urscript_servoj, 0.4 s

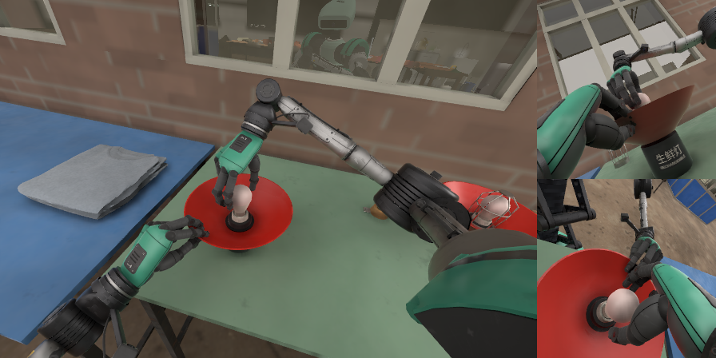R joints 72 49 -48 87 107 -101 -72, 492 -213 162, -1 -1 -100, -34 94 0, 66, tips 15 6 124, 24 87 125, 6 87 126, -10 40 66, -21 39 59. L joints 35 32 -56 103 -9 21 55, 458 -106 116, 28 -88 -38, -21 33 -92, 0, tips 15 -42 123, 24 -51 125, 6 -54 124, -10 -43 56, -22 -42 51. Torso joints 206. Base. Head -32 28. Camera 153 -48 488, 66 -46 -60, -52 -85 9
servoj([1.2596, 0.8528, -0.8310, 1.5149, 1.8713, -1.7600, -1.2504]) # right
rq_move(80) # right
set_thumb([0.015, 0.006, 0.124]) # right
set_index([0.024, 0.087, 0.125]) # right
set_middle([0.006, 0.087, 0.126]) # right
set_ring([-0.010, 0.040, 0.066]) # right
set_little([-0.021, 0.039, 0.059]) # right
servoj([0.6086, 0.5640, -0.9736, 1.7958, -0.1544, 0.3607, 0.9535]) # left
rq_move(255) # left
set_thumb([0.015, -0.042, 0.123]) # left
set_index([0.024, -0.051, 0.125]) # left
set_middle([0.006, -0.054, 0.124]) # left
set_ring([-0.010, -0.043, 0.056]) # left
set_little([-0.022, -0.042, 0.051]) # left
set_torso([0.206])
set_base([0.000, 0.000, 0.0000])
set_head([-0.5532, 0.4936])

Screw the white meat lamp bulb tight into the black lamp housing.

servoj([1.2549, 0.8581, -0.8252, 1.5182, 1.8756, -1.7562, -1.2552]) # right
rq_move(169) # right
set_thumb([0.015, 0.019, 0.124]) # right
set_index([0.024, 0.072, 0.125]) # right
set_middle([0.006, 0.072, 0.126]) # right
set_little([-0.021, 0.039, 0.060]) # right
servoj([0.6019, 0.5602, -0.9675, 1.7938, -0.1541, 0.3654, 0.9470]) # left
set_thumb([0.023, -0.079, 0.101]) # left
set_index([0.016, -0.025, 0.110]) # left
set_middle([0.004, -0.032, 0.109]) # left
set_ring([-0.010, -0.043, 0.055]) # left
set_base([0.000, 0.000, 0.0001])
set_head([-0.5520, 0.4938])
